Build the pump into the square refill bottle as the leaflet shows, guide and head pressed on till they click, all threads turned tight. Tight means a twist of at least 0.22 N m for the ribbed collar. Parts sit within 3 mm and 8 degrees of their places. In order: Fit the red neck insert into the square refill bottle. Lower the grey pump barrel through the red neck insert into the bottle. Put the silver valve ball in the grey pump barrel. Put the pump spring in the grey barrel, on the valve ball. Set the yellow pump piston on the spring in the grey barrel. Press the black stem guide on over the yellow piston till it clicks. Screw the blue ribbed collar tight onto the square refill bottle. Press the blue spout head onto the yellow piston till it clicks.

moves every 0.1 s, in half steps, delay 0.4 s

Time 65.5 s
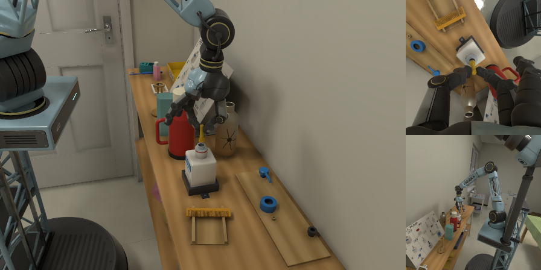C532 R505622460493600503409492541005t500485676i530594676m500514678r470594676e420481448

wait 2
R500502500
R500508500
R500512500
R501512503
R501510503
R500512500
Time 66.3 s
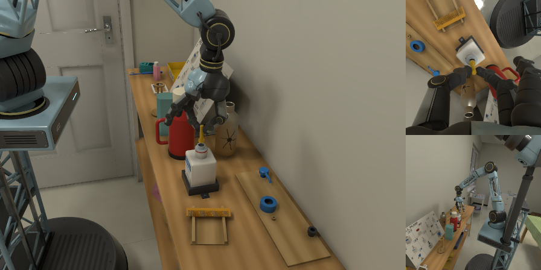C532 R505622460492600503409492541005t500485676i530594676m500514678r470594676e420481447

R501512498
R501512498
R500510500
R500512500
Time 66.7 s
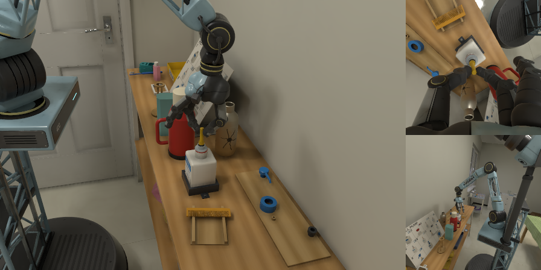C532 R506625460492600503409492541005t500485676i530594676m500514678r470594676e422482447

R500514500
R500514500
R500514500
R500514500
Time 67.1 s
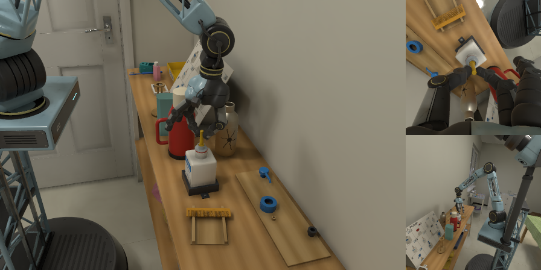C532 R506627460492600503409492541005t500485676i530594676m500514678r470594676e423482446

R500514500
R500514500
R500512500
hold
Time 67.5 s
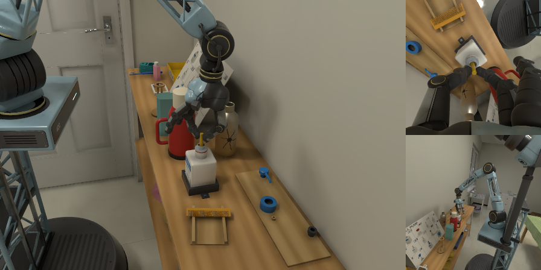C532 R506629460492600503409492541005t500486676i530594676m500514678r470594676e424483446

hold
hold
R500500500
hold
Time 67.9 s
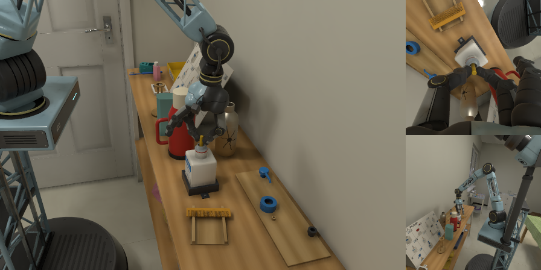C532 R506632460492600503409492541005t500486676i530594676m500514678r470594676e426484445

hold
hold
hold
R500502500500498500500t500505498m500492497
